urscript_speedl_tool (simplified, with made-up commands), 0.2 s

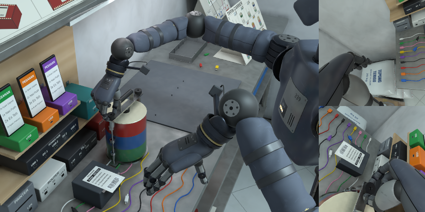R -149 749 1048, 2 99 14, -55 12 -82, 12, tips 15 28 124, 16 65 125, 7 44 64, -9 40 57, -21 40 52. L 49 598 598, 0 100 0, 100 0 9, 96, tips 15 12 123, 21 -106 124, 4 -106 125, -13 -107 122, -28 -104 102. Base. Camera 973, 1 56 83, 100 -2 0

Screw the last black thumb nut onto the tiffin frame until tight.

right: speedl(in_tool([0.004, 0.000, -0.001, 0.03, 0.02, 0.52]), a=5)
right: rq_move(255)
right: set_thumb([-0.002, 0.025, -0.013])
right: set_index([0.003, -0.020, -0.009])
right: set_middle([0.000, 0.000, 0.000])
right: set_ring([-0.004, 0.008, -0.007])
right: set_little([0.000, 0.000, 0.000])
left: speedl(in_tool([0.000, 0.000, 0.000, 0.00, 0.00, 0.00]), a=5)
left: rq_move(0)
left: set_thumb([0.000, 0.000, 0.000])
left: set_index([0.000, 0.000, 0.000])
left: set_middle([0.000, 0.000, 0.000])
left: set_ring([0.000, 0.000, 0.000])
left: set_little([0.000, 0.000, 0.000])
set_base([0.000, 0.000, 0.00])
